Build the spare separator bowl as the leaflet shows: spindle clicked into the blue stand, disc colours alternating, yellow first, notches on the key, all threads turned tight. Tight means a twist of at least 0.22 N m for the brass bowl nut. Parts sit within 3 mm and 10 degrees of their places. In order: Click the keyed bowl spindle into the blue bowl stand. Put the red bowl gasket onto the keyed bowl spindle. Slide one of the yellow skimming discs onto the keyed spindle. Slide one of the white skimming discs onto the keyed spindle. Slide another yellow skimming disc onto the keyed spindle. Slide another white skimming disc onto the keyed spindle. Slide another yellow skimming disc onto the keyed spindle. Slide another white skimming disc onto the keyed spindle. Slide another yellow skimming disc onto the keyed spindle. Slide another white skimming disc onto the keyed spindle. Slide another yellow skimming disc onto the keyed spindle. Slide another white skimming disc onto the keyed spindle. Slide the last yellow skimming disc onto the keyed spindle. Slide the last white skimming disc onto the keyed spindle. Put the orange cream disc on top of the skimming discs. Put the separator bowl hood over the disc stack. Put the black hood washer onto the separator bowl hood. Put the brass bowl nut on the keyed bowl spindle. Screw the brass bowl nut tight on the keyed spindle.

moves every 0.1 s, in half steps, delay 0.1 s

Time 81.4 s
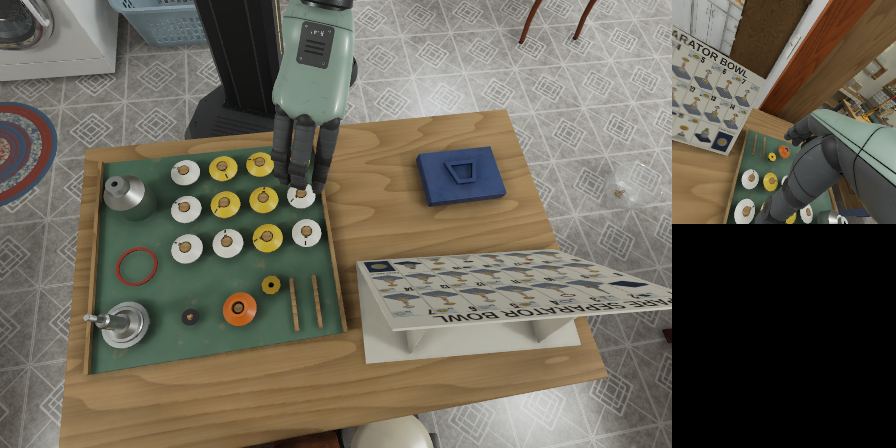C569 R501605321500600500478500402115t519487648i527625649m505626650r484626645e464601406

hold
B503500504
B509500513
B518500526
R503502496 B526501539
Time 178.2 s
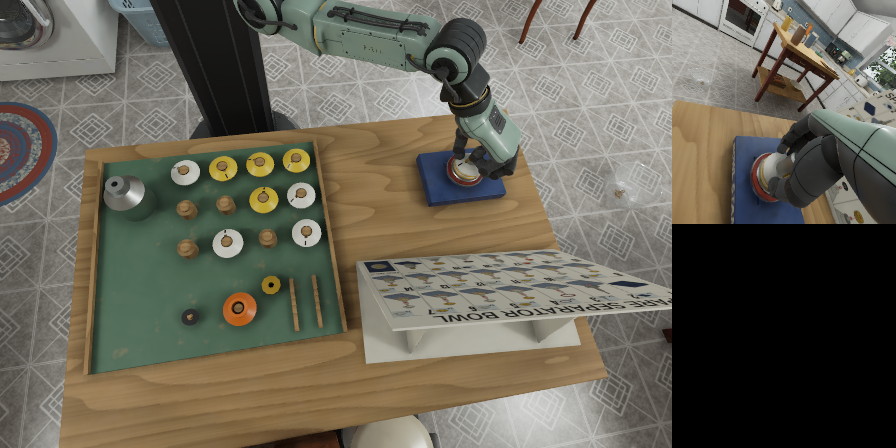C569 R578655344501600500589499453041t521528648i530587650m508589650r487551567e476613398

R496504501t500501500i500499500m500499500
R496500501i500500499m500501500
Rt500499500i500501500
hold
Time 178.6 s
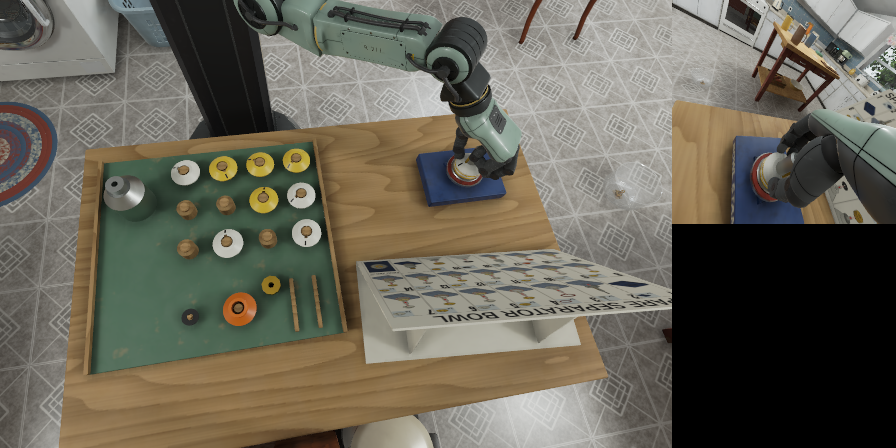C569 R578655344500600500588500453042t521528648i531589650m508590650r487551567e476613398

R498500500t500498500i499501500m500501500
R500494500t500496500i499502500m500502500
R500468500t499490500i499507499m500506499r500499504
R500438500t499487501i500510500m500509500r500497507
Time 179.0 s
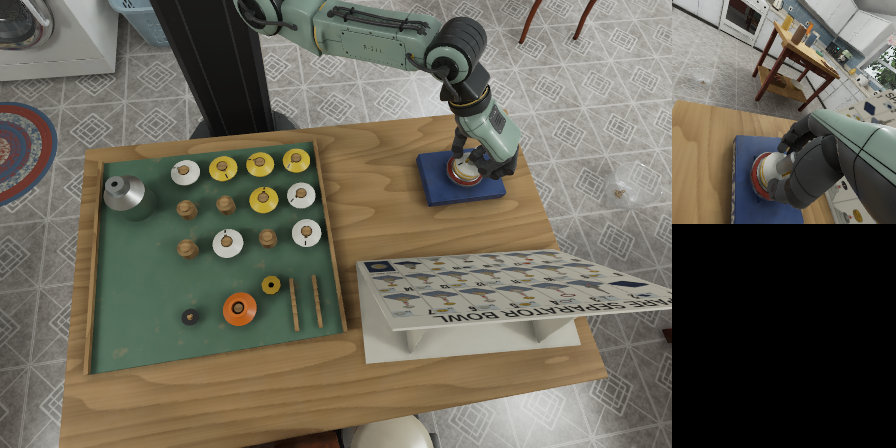C569 R578654345500600500589500454047t521525648i530591650m508592650r487551567e476613398

R500414500i500507500m500506500r500498509
R498406500r500499507
R496414499t500498500r500500505
R490430500502504502500r500500503
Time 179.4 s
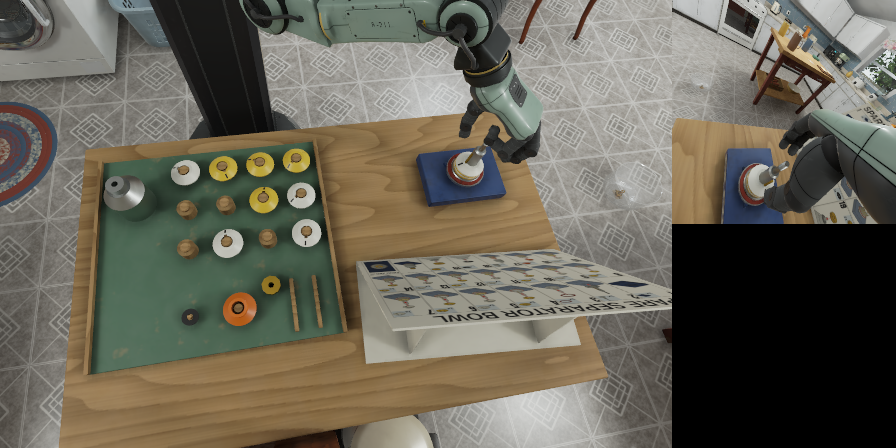C569 R577635344501600499589499453067t520514649i530599650m508600650r487549577e479611396

R472456500502514502500
R451476500500522500500r500500501
R431494501500530500500
R421506501500536502500
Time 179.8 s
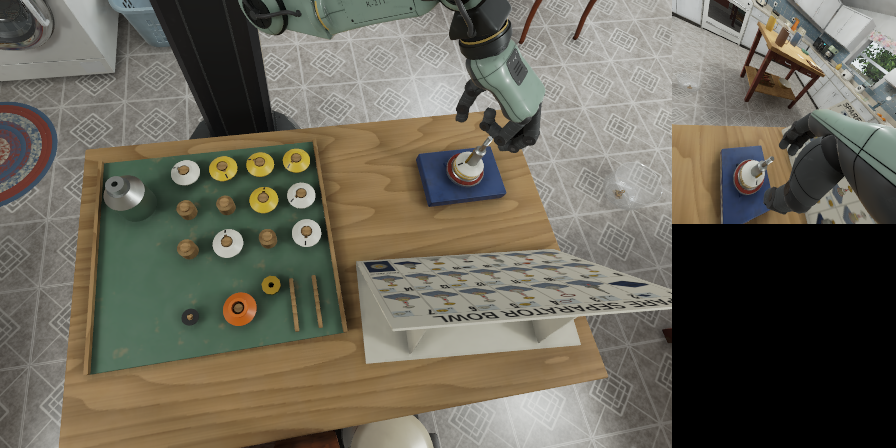C569 R572627345501600500584499445067t520513649i530599650m508600650r487549579e478611396

R419516501502536502500
R419524501502536502500
R419530501500538502500
R419530501500538502500
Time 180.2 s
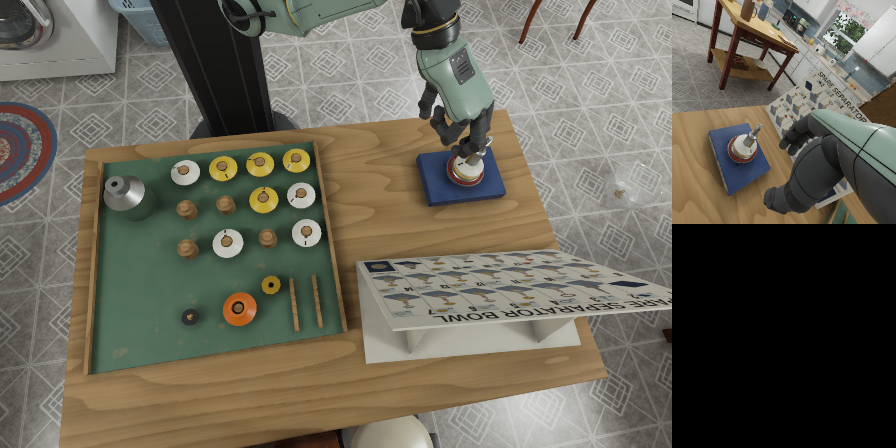C569 R554630345501600500566499425067t520513649i530599650m508600650r487549579e468618403

R419530501500538502500
R419530499500538502500
R421532499502538502500
R419532501502538502500
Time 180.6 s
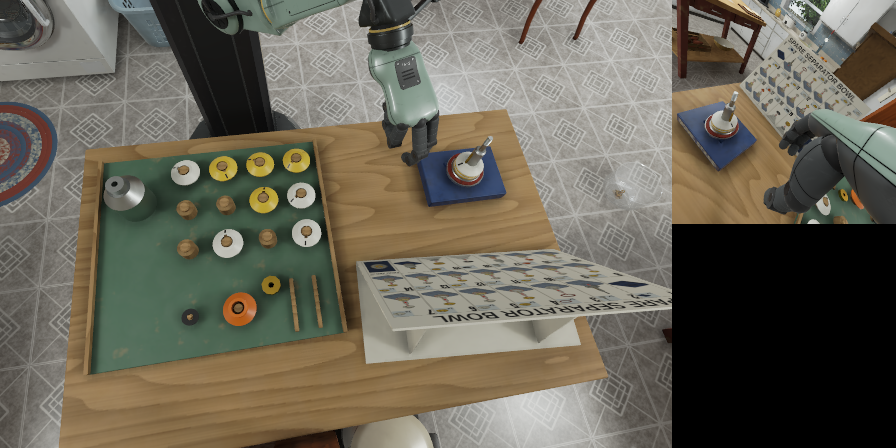C569 R534637345501600500539499408067t520513649i530599650m508600650r487549579e457624409

R419530501500538502500
R419530501500538502500
R419530499499538504500
R419530499499536504500
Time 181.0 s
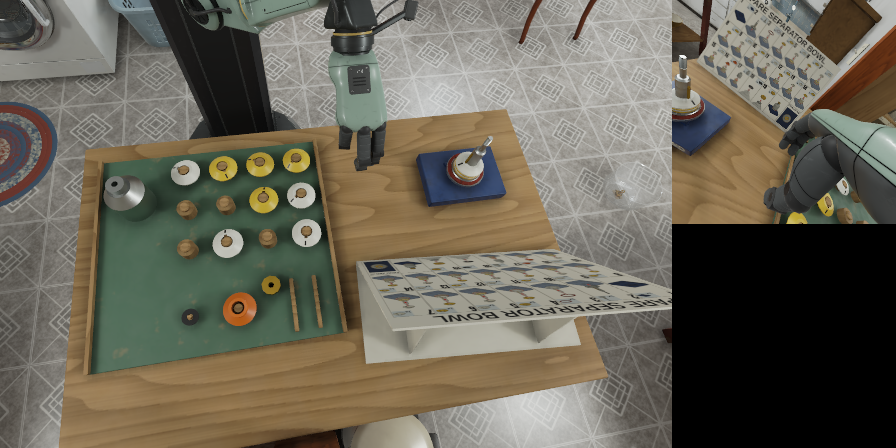C569 R517643346501600500511500401067t520513649i530599650m508600650r487549579e446627415

R421532501500536502500
R419530501500538502500
R419530499500538502500
R421530499500538500500
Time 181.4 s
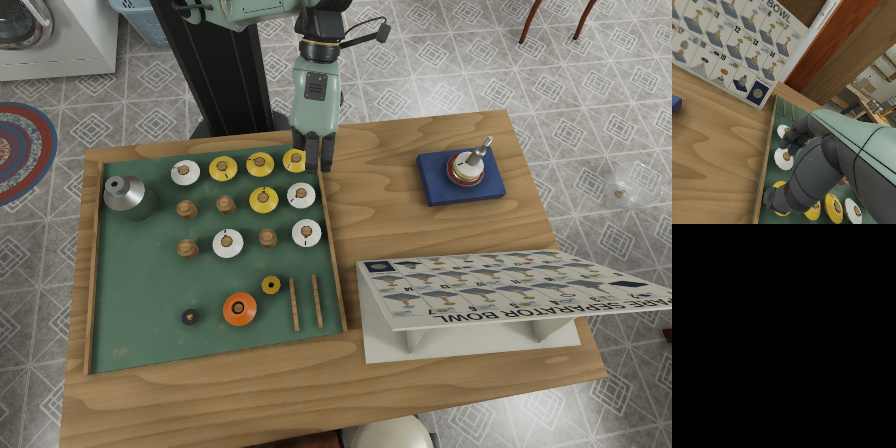C569 R501649346501600500486500401067t520513649i530599650m508600650r487549579e437629421

R421530501502538502500
R419528501500538502500
R421528501500536502500
R425528502500534502500
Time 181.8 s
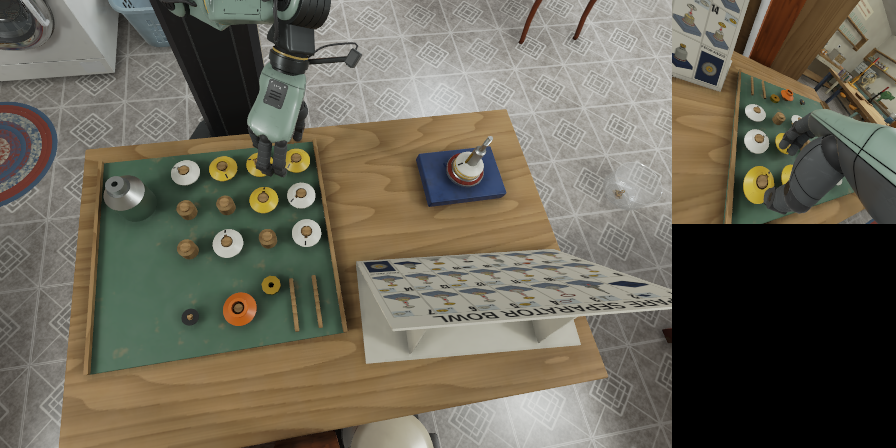C569 R484655346501600500459500409067t520513649i530599650m508600650r487549579e430630426

R437524500500530502500
R453518501500522502500
R476510500500512502500
hold
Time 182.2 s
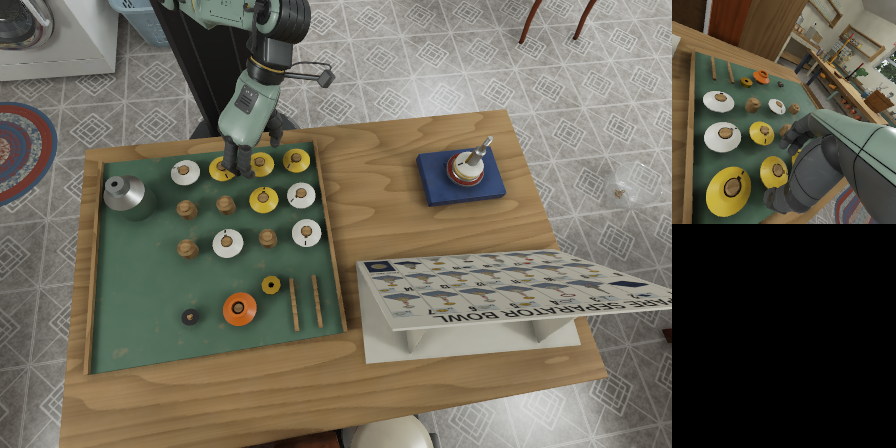C569 R469660347500600500439500421067t520513649i530599650m508600650r487549579e425630430

hold
hold
hold
R498516500
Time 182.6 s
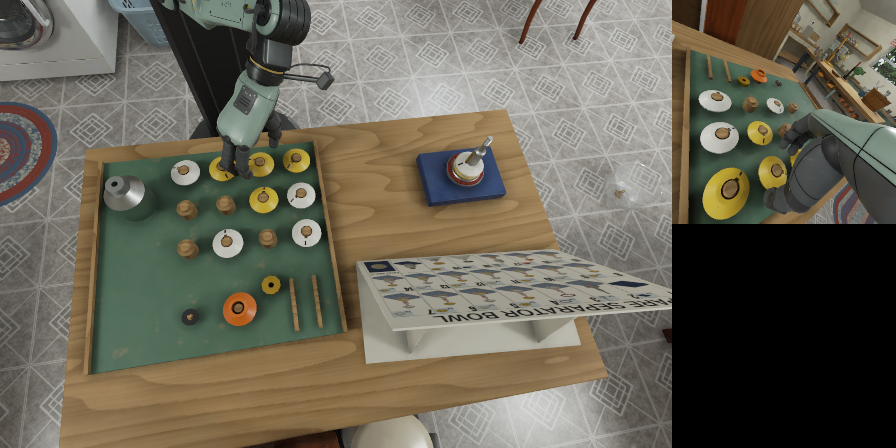C569 R469660347500600500438500421067t520513649i530599650m508600650r487549579e425630430

R498530502500498500500
R500532502
R500524500
R500514500
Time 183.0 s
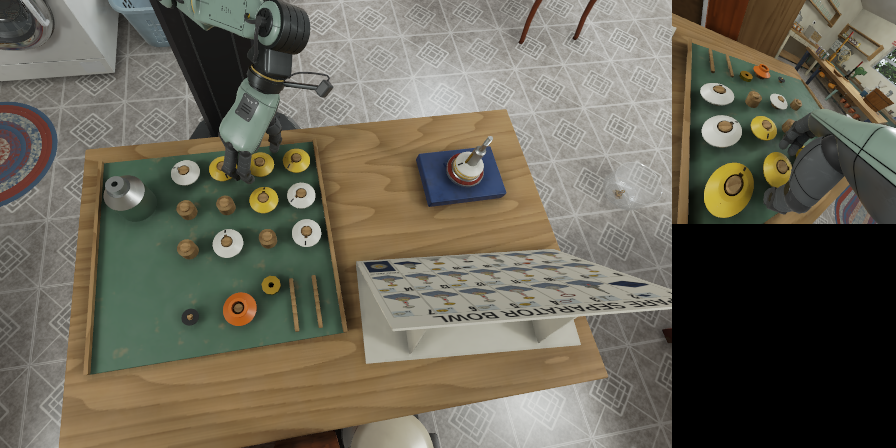C569 R469666347500600500439500421067t520513649i530599650m508600650r487549579e424630431

hold
hold
R500500502
hold
hold
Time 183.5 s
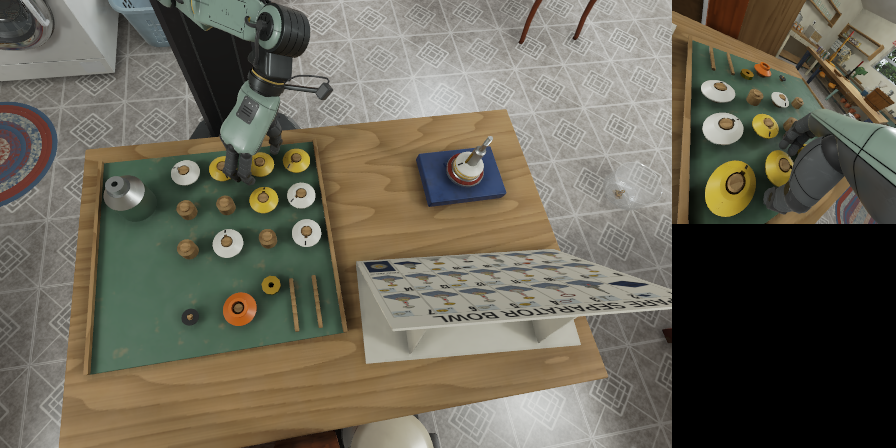C569 R469667347500600500439500421067t520513649i530599650m508600650r487549579e423629432

Rt500503500i501497500m500497500
Rt500507500i501493500m500493500
Rt500510500i500490500m500490500
Rt500501500i500499500m500499500
Rt500506499i499497500m500497499r500500499
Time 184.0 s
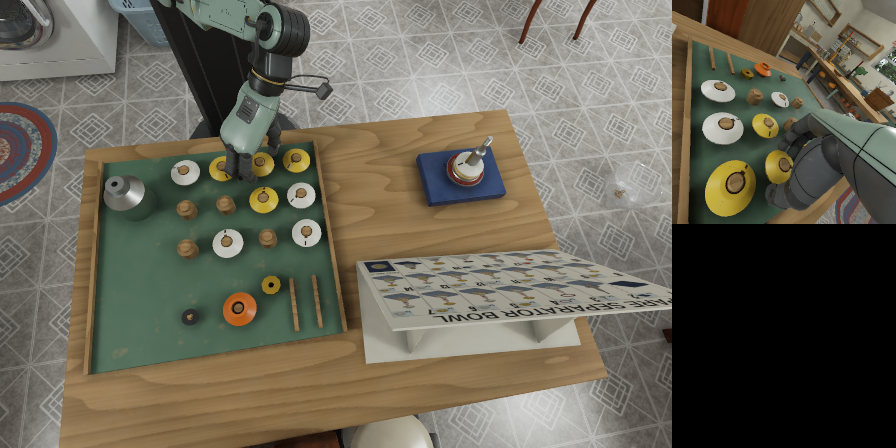C569 R469667347500600500439500421055t520519649i531593650m508593650r487549579e423629432

Rt500512498i499495499m500496498r500500496
Rt501516497i499492499m500492498
Rt501513498r500500496
Rt501514498i500492499m500492499r500500497
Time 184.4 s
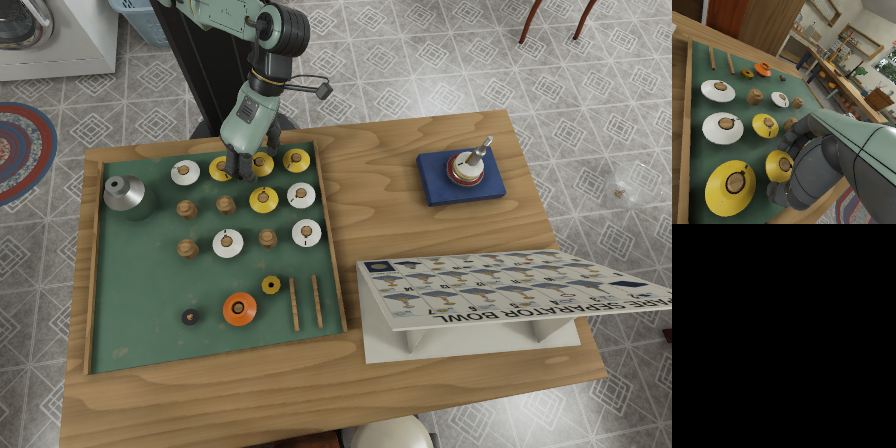C569 R469667347500600500439500421050t520523648i530591650m508592649r487549576e423629432

Rr500500497
Rr500501497
Rr500501497
hold
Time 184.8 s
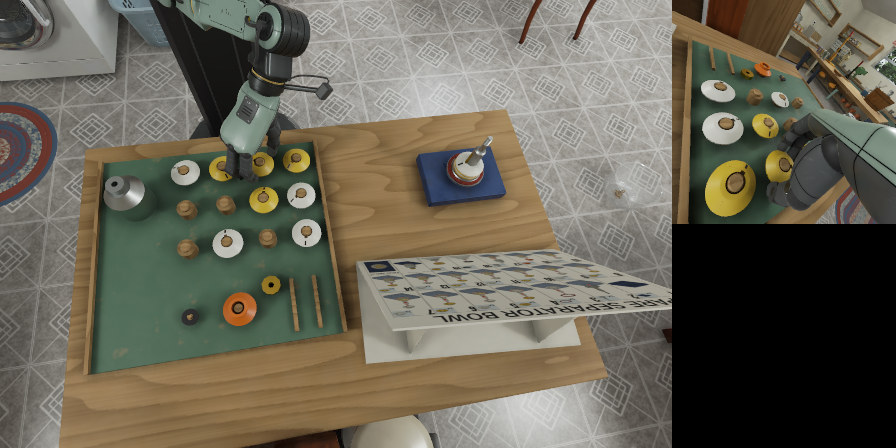C569 R469667347500600500439500421050t520522648i531591650m508591649r487549572e423629432

R500498500r500501497
R500494500
R500480498
R502458498r500501498
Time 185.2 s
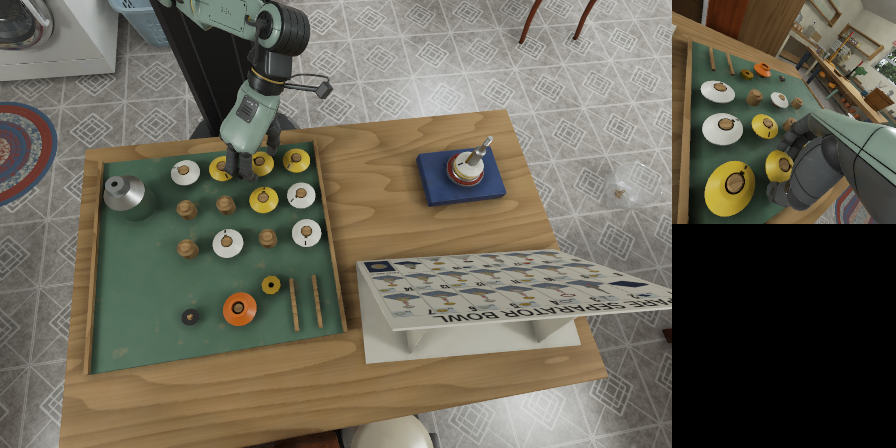C569 R469666347500600500439500421050t520522648i531591650m508591649r487551569e423629432

R512450498502498500500
R531458497502496500500
R554468492500494500500
R575472488500490500500
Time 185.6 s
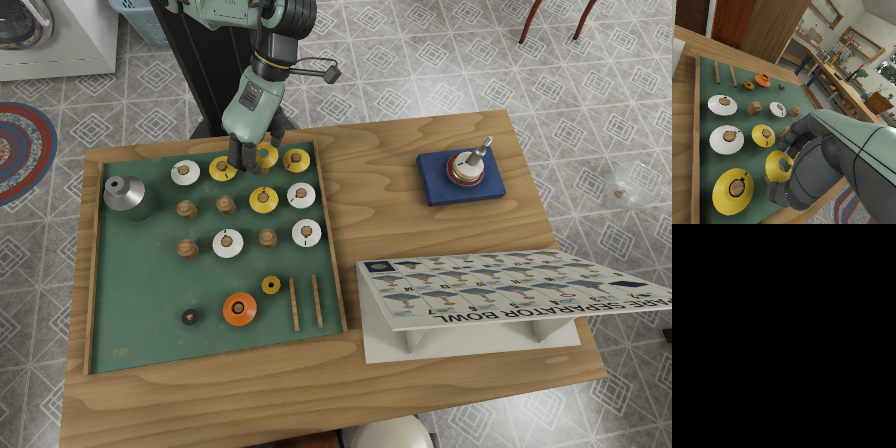C569 R473657346500600500440500420050t520522648i531591650m508591649r487551567e427630428

R591474486500488500500
R602472486500488500500
R603470486500486500500
R603470486502486498500
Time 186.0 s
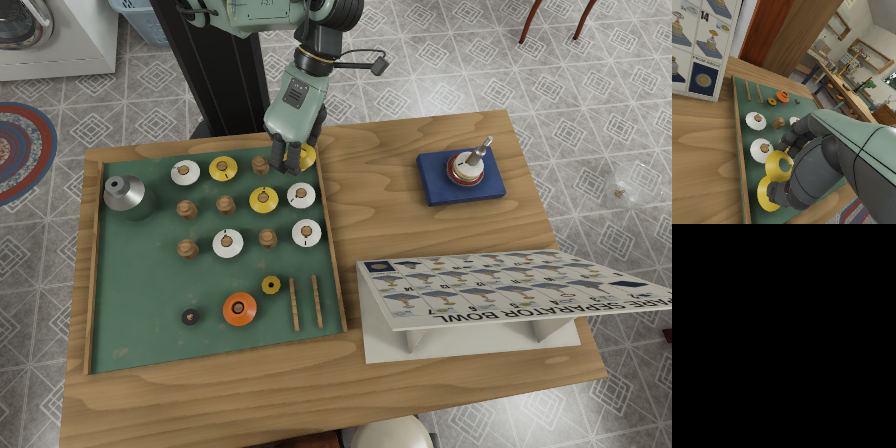C569 R491651344500600499447499415050t520522648i531591650m508591649r487551567e440629418

R603470486502486498500
R603468488500486498500
R602466494500488498500
R602466498500488498500
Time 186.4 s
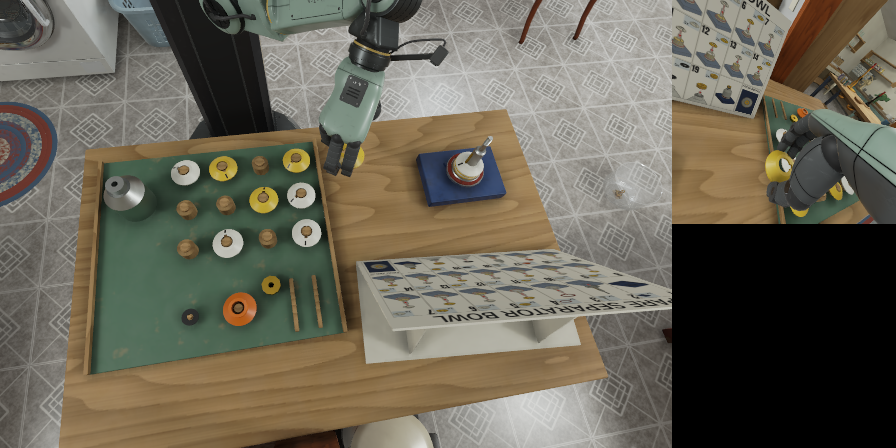C569 R517644340499600500457500410050t520522648i531591650m508591649r487551567e457624410

R603464500498486498500
R603464502498486498500
R603462504500486498500
R600462506500486498500
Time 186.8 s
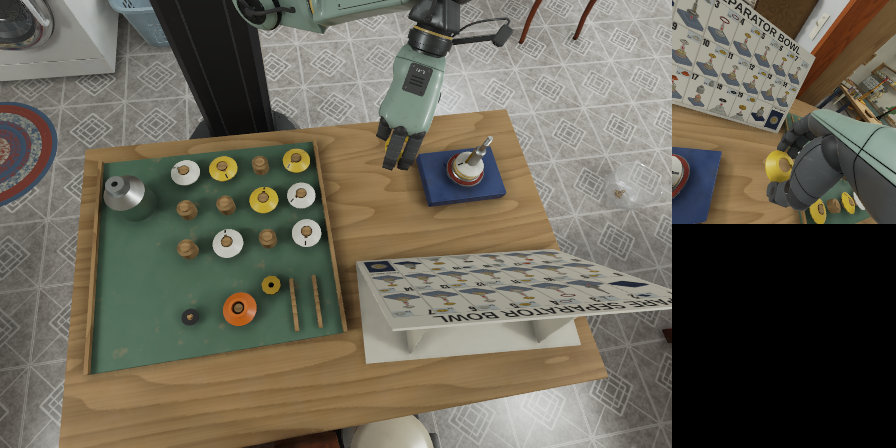C569 R540636340499600500466500406050t520522648i531591650m508591649r487551567e474616405

R602464508500486498500
R602468510500486498500
R598474510500488498500
R591486513500488498500t502514498i498493499
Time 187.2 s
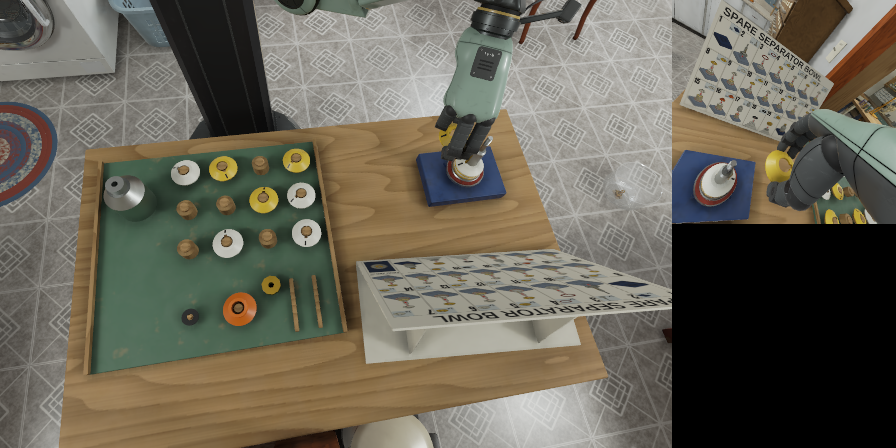C569 R562629342499600500476500403050t520522648i531591650m508591649r487551567e490605402

R573502512498490498500
R551520508498492498500
R530538505
R512554502
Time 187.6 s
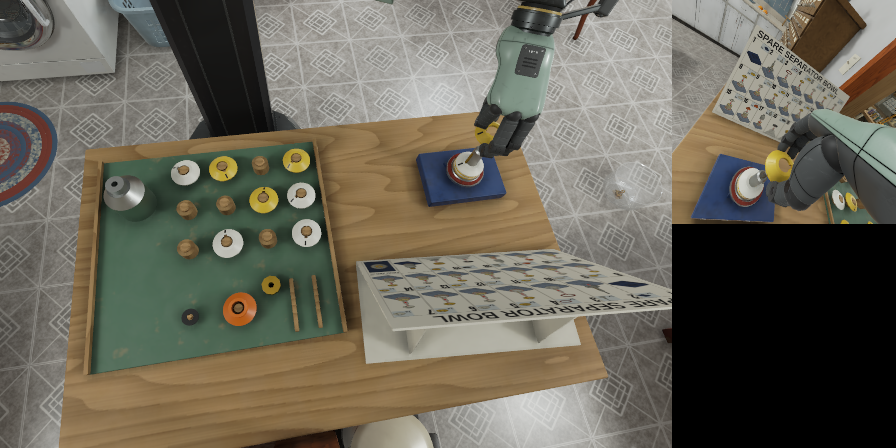C569 R577630344499600500482500402050t521522648i530591650m508591649r487551567e500596402

R502562500
R498556500
R498538500
hold
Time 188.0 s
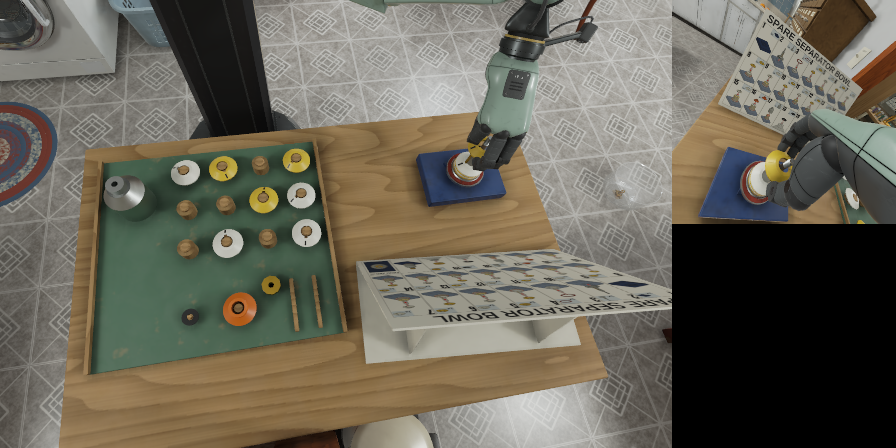C569 R578642344500600500482500402050t521522648i530591650m508591649r487551567e499597403

hold
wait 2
R500500500
hold
hold
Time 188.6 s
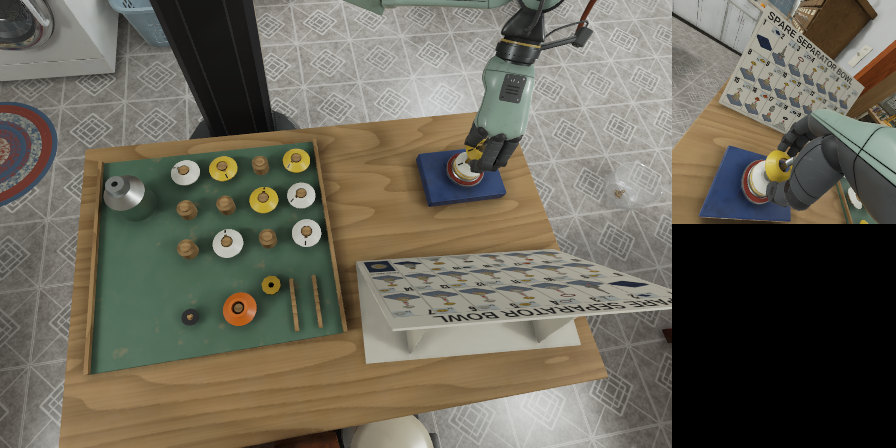C569 R578643344500600500482500402050t521522648i530591650m508591649r487551567e498598403

hold
R500506502500492500500t500514498
R500510502500488500500
R500510502500504500500
R500504502500520500500
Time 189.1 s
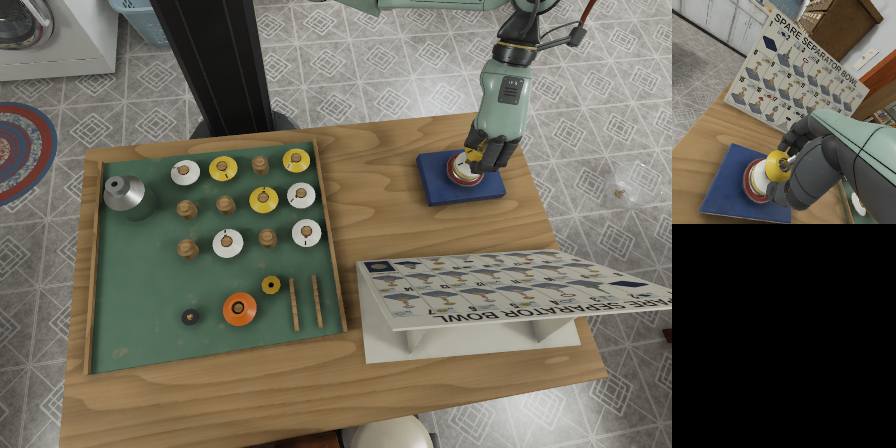C569 R578645345500600500487500401050t520522648i530591650m508591649r487551567e497599403

R500504500500504500500
R500504500500484500500
R498502500500496500500
R498500500500516500500
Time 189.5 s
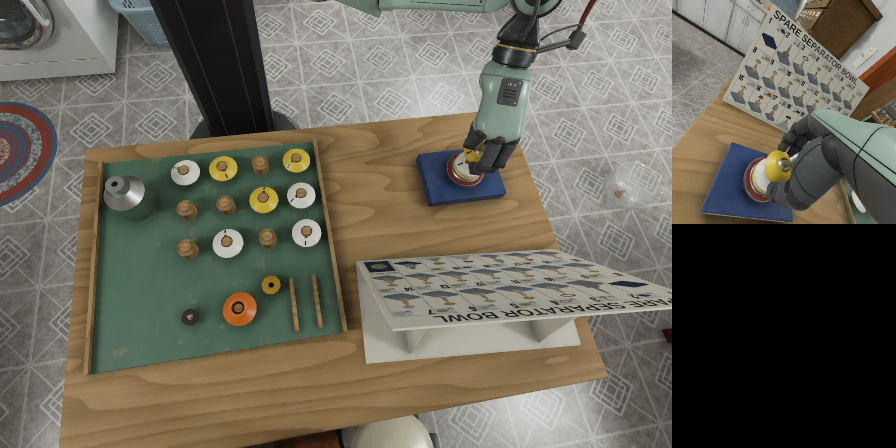C569 R578646345500600500486500401050t520522648i530591650m508591650r487551567e497599403

R500502500500504500500
R500504500500482500500
R498504500500488500500
R498504500500506498500
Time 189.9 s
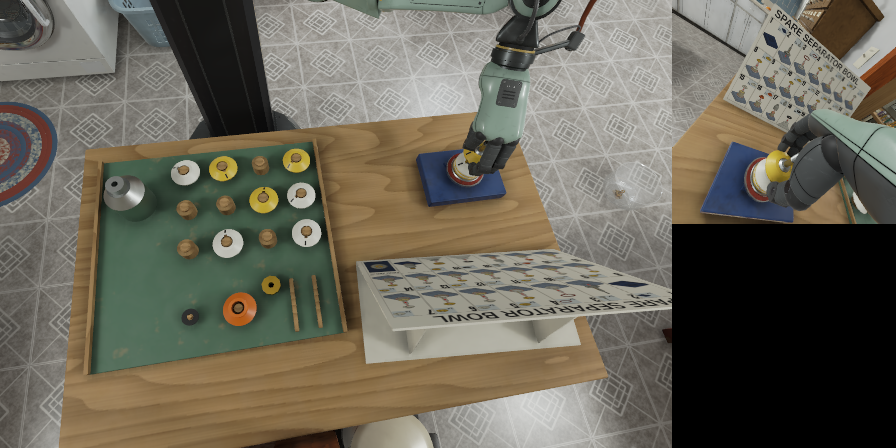C569 R578647345500600500487500401050t520522648i530591650m508591650r487551567e497599403

R500522500500510500500
R502540500
R500540500500500500500
R498530502
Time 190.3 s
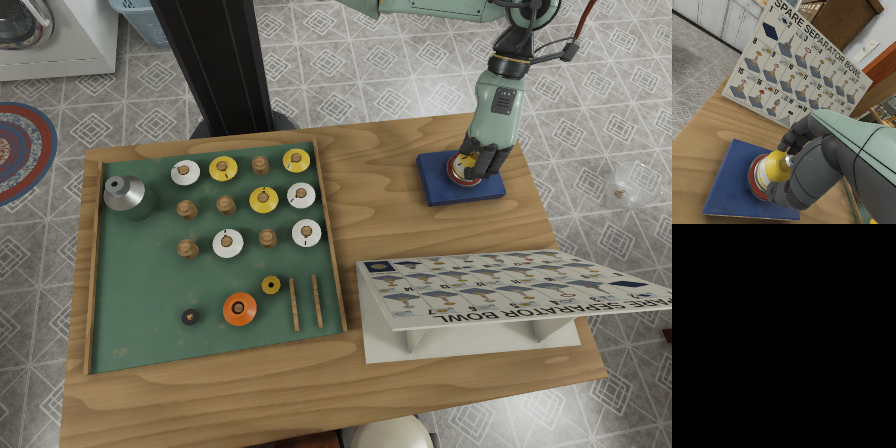C569 R578651345499600500483500402050t520522649i530591650m508591650r487551567e498598403

R500516502
R500506500
hold
hold
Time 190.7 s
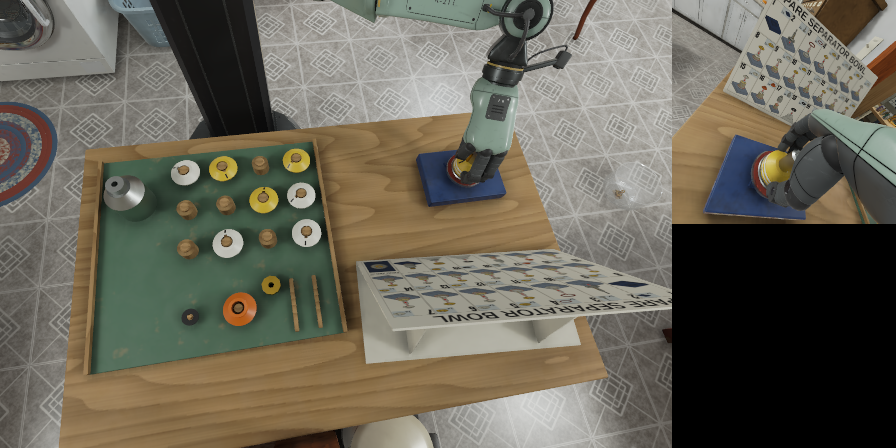C569 R578656345500600500483500401050t520522649i530591650m508591650r487551567e497599403

Rt500511499i500495500m500495499
R500498500500502500500t500504500i500498500m500498500
Rt500499500i500501500m500501500
R500500500500498500500
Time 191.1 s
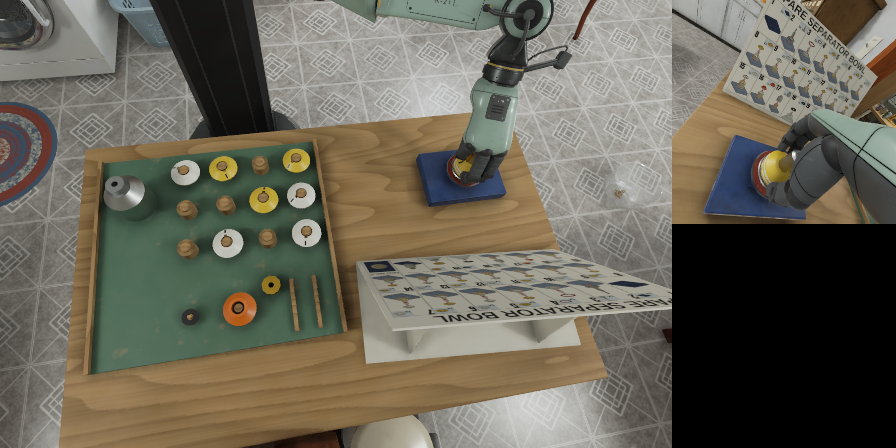C569 R578655345500600500482500402051t520521649i531591650m508591650r487551567e498599403

R500500500500498500500t500499500i500501500m500501500
R500494500i500501500m500501500
R500468500t500497500i500503500m500503500
R500438500t500493500i500507500m500507500r500499504
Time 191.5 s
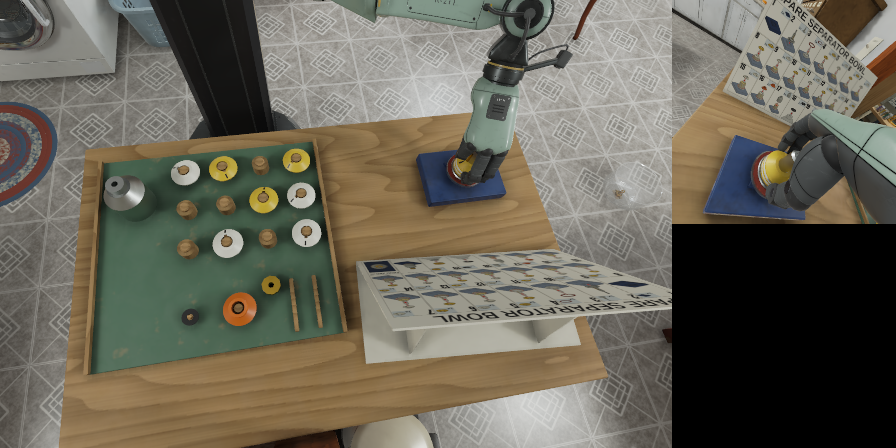C569 R578654345500600500483500401054t520520649i530593650m508593650r487551567e498599403

R500414502r500498506
R498406500i500504500r500499506
R494416497r500499507
R486436496r500499506
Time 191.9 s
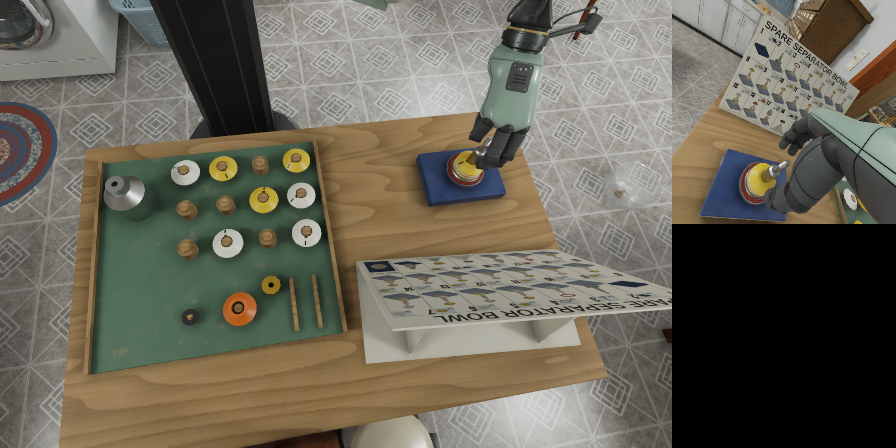C569 R578636345501600500483500401067t520513649i530599650m508599650r487550573e499598403

R467460489r500499505
R446480481500504500500r500499503
R424500472
R408510467502504502500
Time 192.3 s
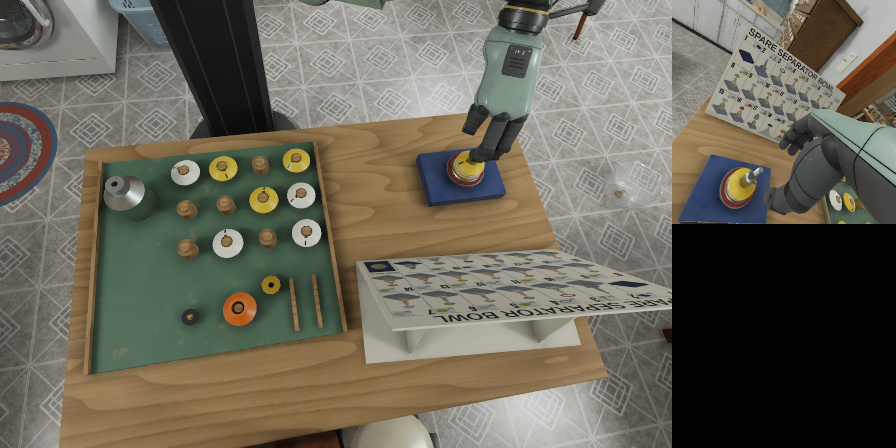C569 R569628342501600500481500402068t520513649i530599650m508600650r487548579e496600402

R399520463502504502500
R399528463500504500500
R400532464500504502500
R400530464500506502500
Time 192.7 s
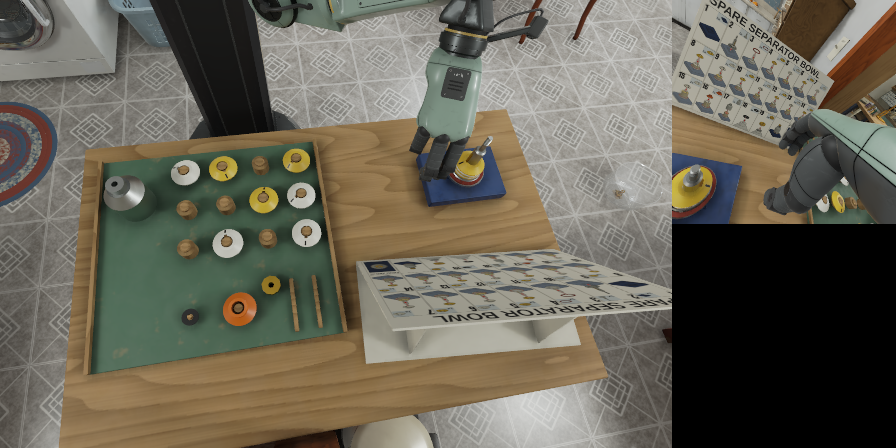C569 R550632335501600500479500402068t520513649i530599650m508600650r487548579e482611401

R400530466
R398532465500504502500
R399532463500506502500
R400530464
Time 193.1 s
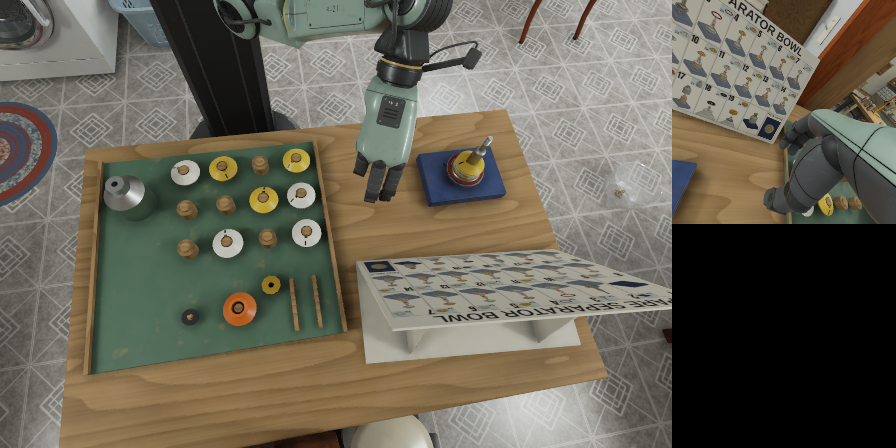C569 R525640326500600500475500403068t520513649i530599650m508600650r487548579e466619401

R400530466500504502500
R400530466500506500500
R400530466
R400530464498504502500
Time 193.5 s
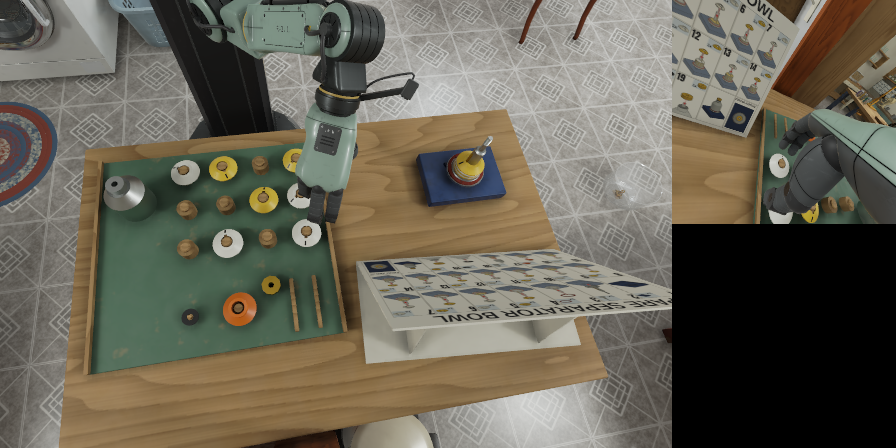C569 R505645320501600501472501404068t520513649i530599650m508600650r487548579e453624404

R400530464498506502500
R400530466
R400530466500504502500
R402530466500506502500
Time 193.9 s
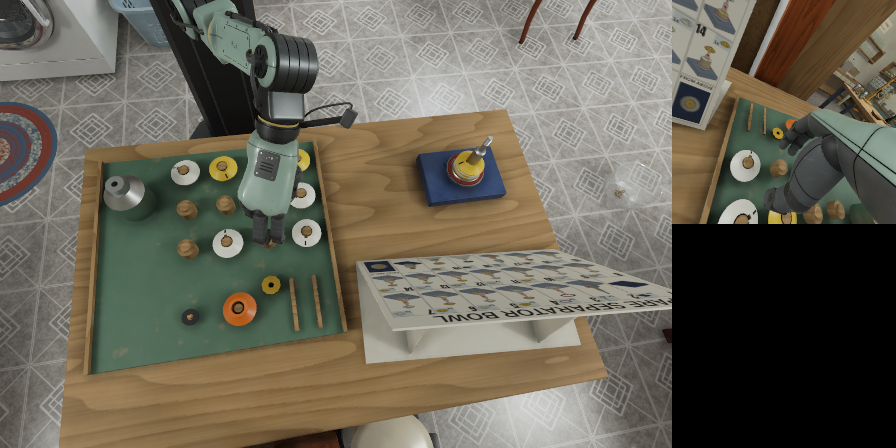C569 R480653311500600501470501405068t520513649i530599650m508600650r487548579e442627407

R408528467
R416526470498504500500
R433520475
R452514482498502502500
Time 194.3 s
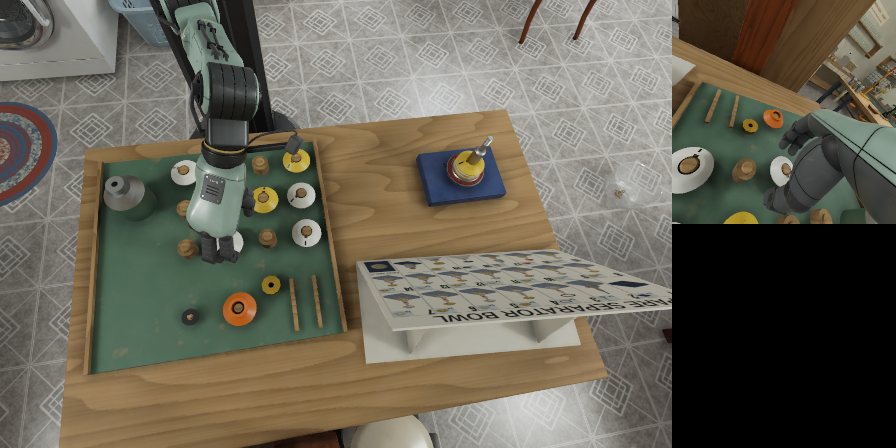C569 R461659304501600501466501406068t520513649i530599650m508600650r487548579e436628410

R475508492
hold
hold
hold
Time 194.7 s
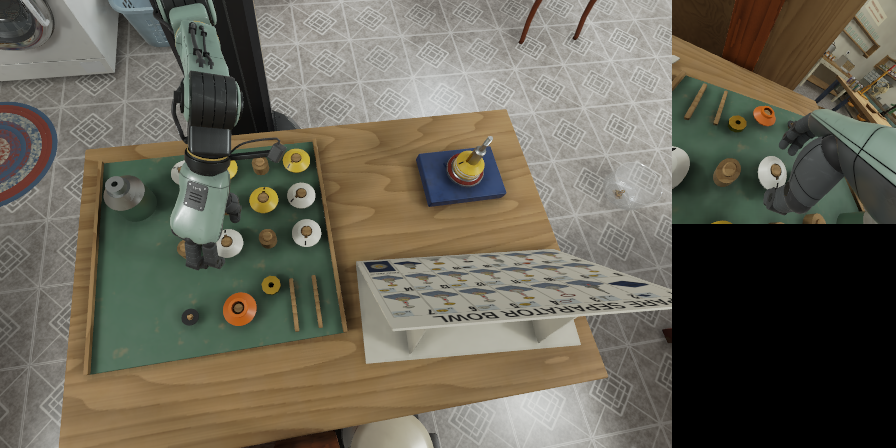C569 R456660303500600500466500406068t520513649i530599650m508600650r487548579e434628410

hold
R500514500
R500530500
R500532500
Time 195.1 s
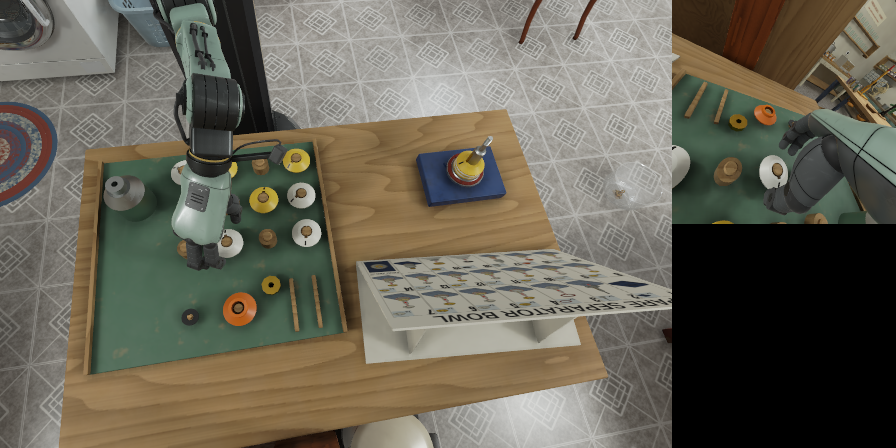C569 R456663303500600500466500406068t520513649i530599650m508600650r487548579e434628411

R500524500
R500514500
hold
hold
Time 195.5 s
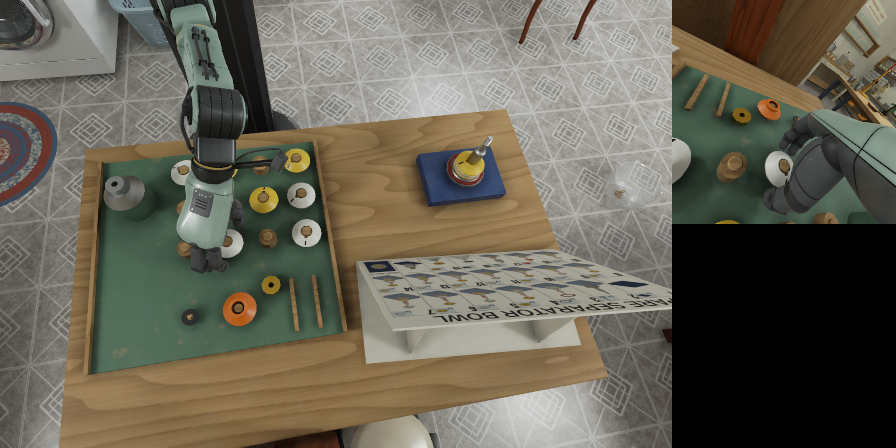C569 R456667303500600500466500406068t520513649i530599650m508600650r487548579e434628412

hold
Rt500504500i500497500m501497500
Rt500507500i500493500m501493500
Rt500510500i500490500m500490500
Rt500501500i500499500m500499500
Rt500506499i500497499m500497499r500500499
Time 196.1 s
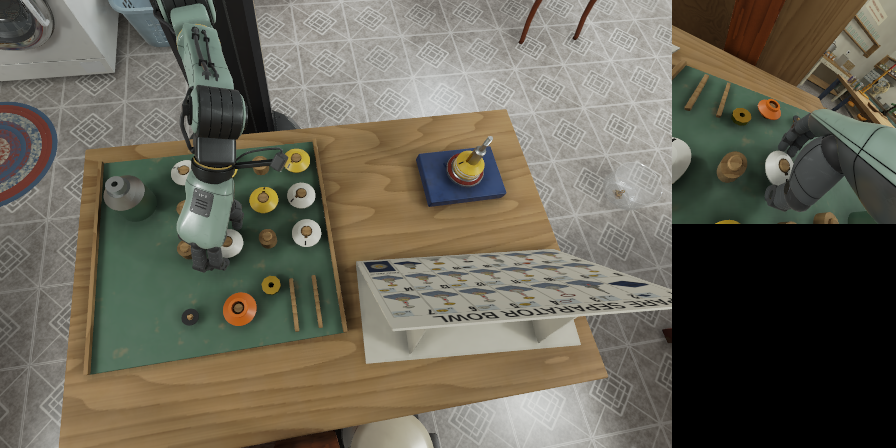C569 R456667303500600500466500406055t520519649i530593650m508593650r487548579e434628412

Rt500512498i500496499m500496498r500500496
Rt501516497i500492499m500492498
Rt501513498r500500496
Rt501514498i499492499m500492499r500500497
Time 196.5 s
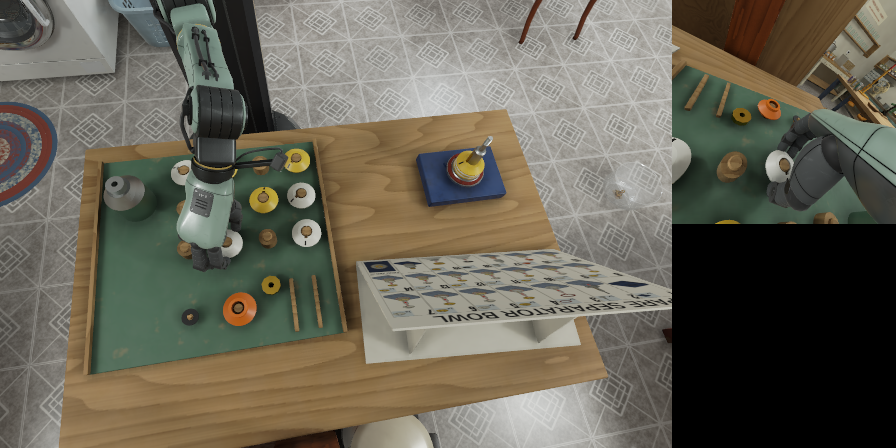C569 R456667303500600500466500406050t520523648i531591649m508592649r487548576e434628412

Rr500500497
Rr500500497
Rr500501497
hold
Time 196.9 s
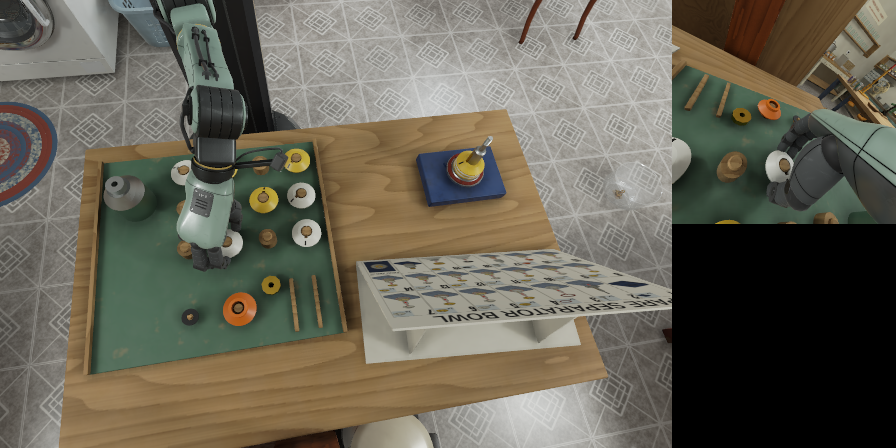C569 R456667303500600500466500406050t520522648i531590650m508591649r487548573e434628412

R502498500r500501497
R502494500
R500478500
R500458502r500502499
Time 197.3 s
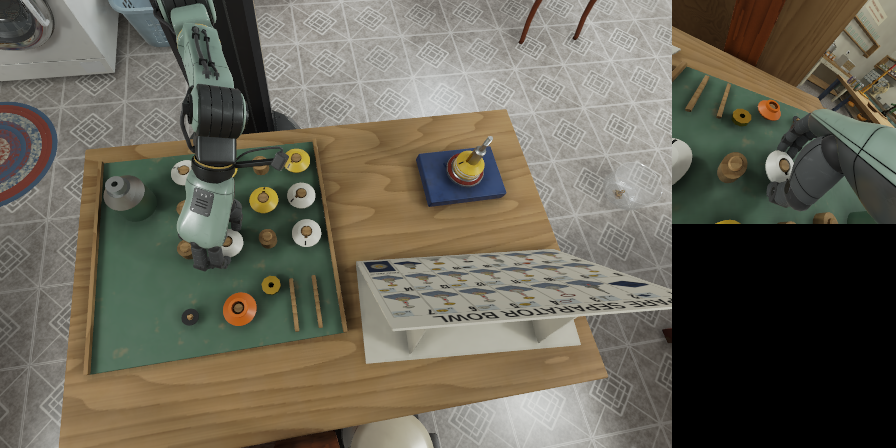C569 R456666303500600500466500406050t520522648i531590649m508591649r487549569e434628412

R510452504500496500500
R527460508500490500500
R546468516502484500500
R567472523502478500500
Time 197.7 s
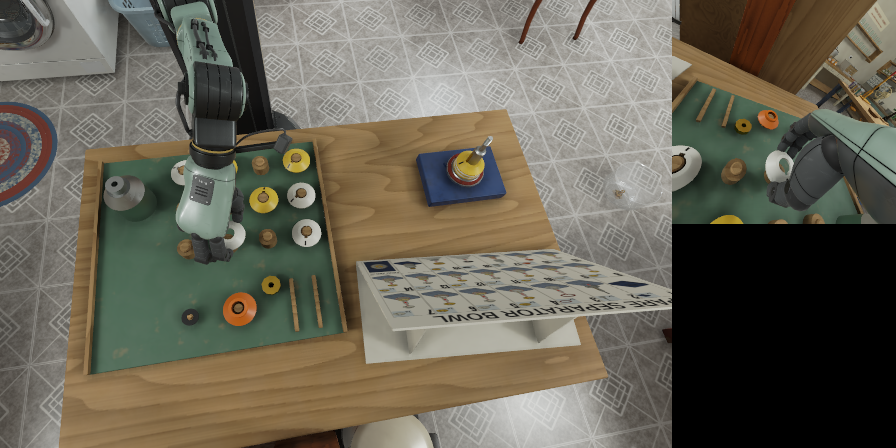C569 R460657304500600499471500404050t520522648i531590649m508591649r487551568e435628410

R582476529500472500500
R592474533500468500500
R596474534502466498500
R596472534502466498500
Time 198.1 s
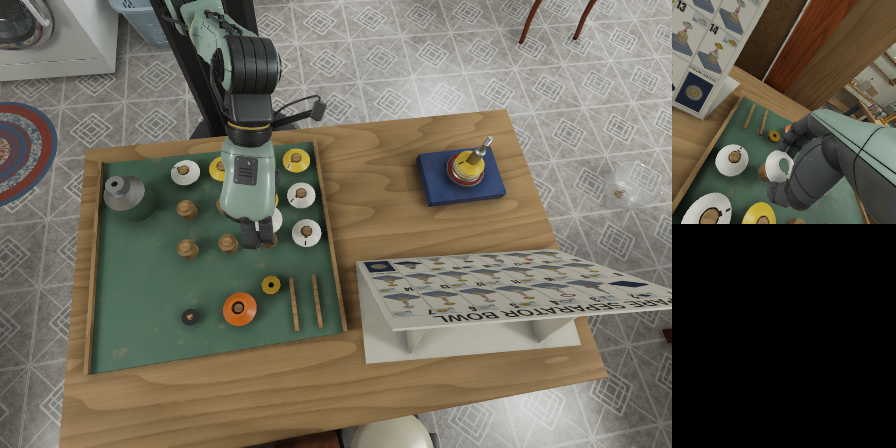C569 R479651311499600500492500400050t520522648i531590649m508591649r487551568e437628410

R596472532500466498500
R596472532500468498500
R598472534500468498500
R598472534500466498500
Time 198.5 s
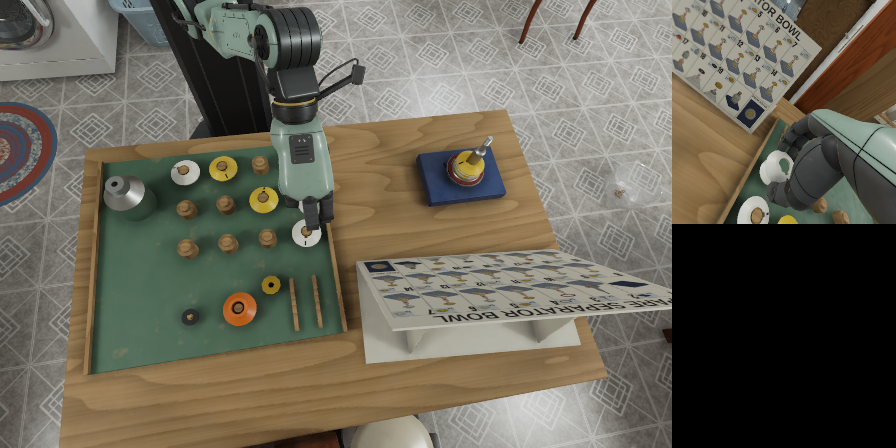C569 R500645318500600500517500401050t520522648i531590649m508591649r487551568e443627408

R596472534502466498500
R594472533502466500500
R596472534500466498500
R596472532500468498500
